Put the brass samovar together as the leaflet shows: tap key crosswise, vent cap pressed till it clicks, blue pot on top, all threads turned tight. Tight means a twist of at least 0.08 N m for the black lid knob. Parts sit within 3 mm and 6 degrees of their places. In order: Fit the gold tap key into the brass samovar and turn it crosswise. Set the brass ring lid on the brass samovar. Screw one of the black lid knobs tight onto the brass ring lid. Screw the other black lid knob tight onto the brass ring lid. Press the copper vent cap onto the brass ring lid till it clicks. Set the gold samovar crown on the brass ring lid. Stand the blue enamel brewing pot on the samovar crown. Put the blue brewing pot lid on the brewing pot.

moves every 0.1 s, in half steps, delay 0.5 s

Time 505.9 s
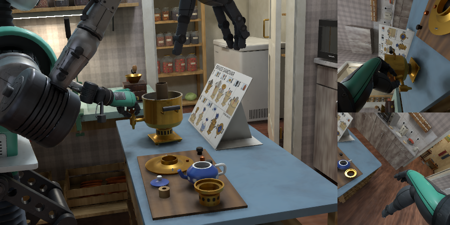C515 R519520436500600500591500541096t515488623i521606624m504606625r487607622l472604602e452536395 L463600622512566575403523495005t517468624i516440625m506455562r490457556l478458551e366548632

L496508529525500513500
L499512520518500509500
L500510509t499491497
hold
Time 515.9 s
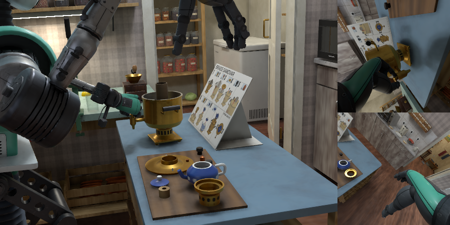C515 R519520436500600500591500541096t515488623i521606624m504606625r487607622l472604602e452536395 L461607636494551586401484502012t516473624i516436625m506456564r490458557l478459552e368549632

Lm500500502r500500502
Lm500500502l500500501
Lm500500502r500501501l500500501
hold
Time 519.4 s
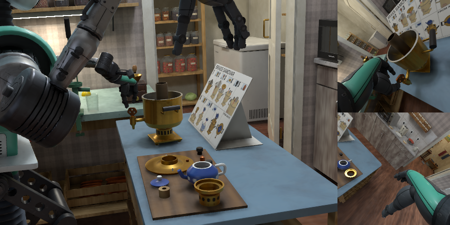C515 R519520436500600500591500541096t515488623i521606624m504606625r487607622l472604602e452536395 L460594635499599515450512414014t515474625i515432625m507457574r490460566l479461560e366545633

L500498504496494500500
L500498500
hold
hold
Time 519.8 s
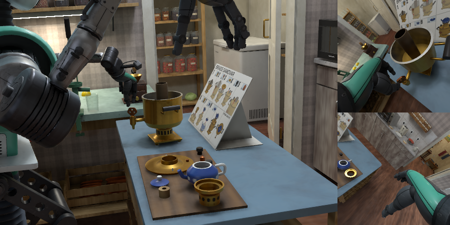C515 R519520436500600500591500541096t515488623i521606624m504606625r487607622l472604602e452536395 L461593637500600503465502406014t515474625i515432625m507457574r490460566l479461560e368545633

hold
hold
hold
L501506498504498497500t500498500
L502514496508494497500t500493498i501506499m500500499r500499499l500500499
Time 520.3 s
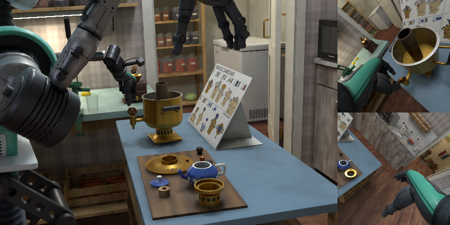C515 R519520436500600500591500541096t515488623i521606624m504606625r487607622l472604602e452536395 L461593638500600500469500405014t515474625i515432625m507457574r490460566l479461560e368545633

L502522496508494497500t499497500i500502500m500499500r500499500l500499500
L502528496505496498500t500496499i501503499
L501528498t501491498i501508498m500500498r500500498l500500498
L500524500t500499500i500501500m499500500r500501500l500501500
Lt500496499i500504499m500500499r500500499l500500499
L498504499t499507501i499496501m500500502r500500501l500500501
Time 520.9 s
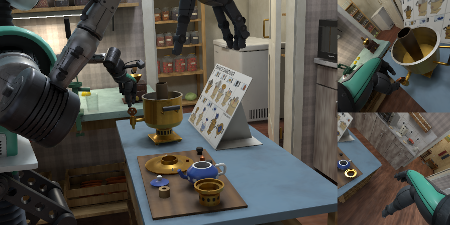C515 R519520436500600500591500541096t515488623i521606624m504606625r487607622l472604602e452536395 L461596637501600504472504404008t515469624i516435625m507457573r490460566l479461559e369546633

Li499497501
hold
Lt500499501i500500501
Lt500496500i500504500
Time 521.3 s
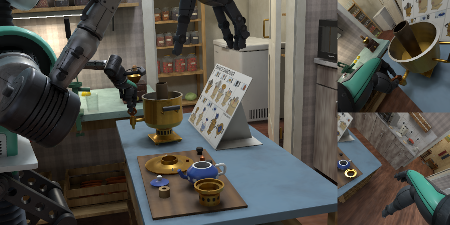C515 R519520436500600500591500541096t515488623i521606624m504606625r487607622l472604602e453536395 L461601637501600505472505404003t516465623i516439624m506456573r490460565l479461559e370548633

Lt500495500i500505500
Lt500495500i500506500
Li501505500
Lt500496500i501505500
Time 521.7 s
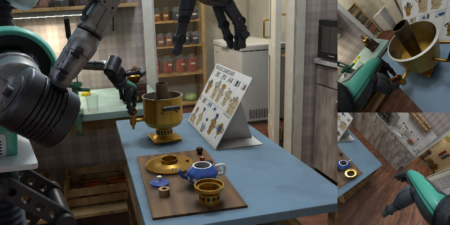C515 R519520436500600500591500541096t515488623i521606624m504606625r487607622l472604602e452536395 L461601637501600505472505404009t515470624i515436625m506457574r490460566l478461559e370548633

Lt500496500i501506500
Lt500496500
Lt500499500i500503499
L500500500t501494498i501507497m500500498r500500499l500500499
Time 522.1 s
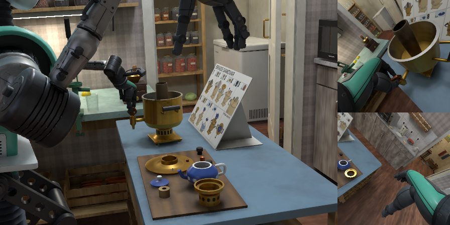C515 R519520436500600500591500541096t515488623i521606624m504606625r487607622l472604602e452536395 L461601637501600505472505404000t515464624i516442626m506457574r490460566l478461559e370548633

Lt501490496i502511495m500500497r500500497l501500497
Li502510496m500500497
Lt501489496i502511496m500500497r500500497l501499497
Lm500500497r500500497l501499498
